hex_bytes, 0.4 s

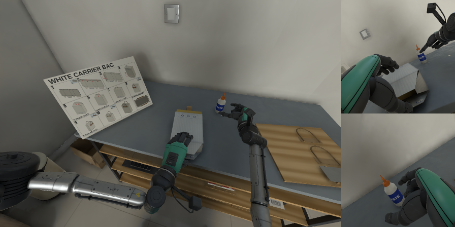R 286 426 495, -49 34 80, 82 -14 56, 48, tips 15 4 125, 15 91 126, 6 43 75, -10 40 66, -21 39 59. L 68 450 278, 42 68 60, -15 71 -69, 85, tips 15 3 124, 21 -97 125, 4 -97 125, -12 -98 122, -27 -98 106. Base. Head 0 34. Camera 526, 0 68 73, 100 0 0

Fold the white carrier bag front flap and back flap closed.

93D41C616B1055A5F5B7380088980280176B8038008008008008008008008008007AA8948FC74C8297F21DD800800800800800800800800800800800800800800800800800800800800
